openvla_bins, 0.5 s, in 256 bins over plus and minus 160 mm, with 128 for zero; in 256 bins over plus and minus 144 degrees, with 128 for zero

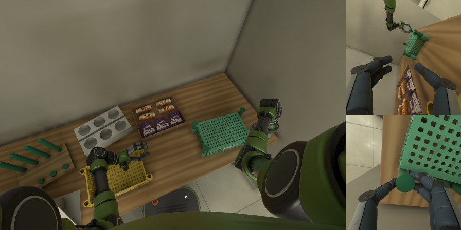R 509 113 944, -6 49 87, -62 -70 35, 18, tips 0 -17 144, 12 20 146, -12 16 145. L -146 187 833, 93 -29 22, 8 75 65, 48, tips 0 33 145, 12 -32 147, -12 -32 146. Base. Camera 973, 0 -51 -86

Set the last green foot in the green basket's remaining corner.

128 126 124 128 128 128 97 128 114 129 128 143 129 128 143 129 128 126 123 128 128 128 97 128 128 128 128 128 128 128 128 128 128 128 128
